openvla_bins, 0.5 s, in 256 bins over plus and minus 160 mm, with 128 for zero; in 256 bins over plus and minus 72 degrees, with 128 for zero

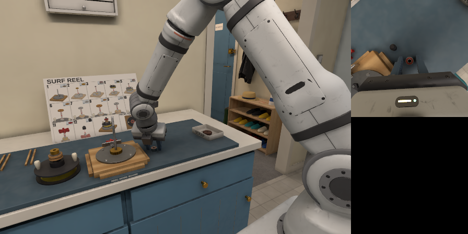R -82 112 773, 8 66 74, 99 4 -15, 35. Camera 381, -1 -95 -31

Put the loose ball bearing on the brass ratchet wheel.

128 128 128 128 128 128 0
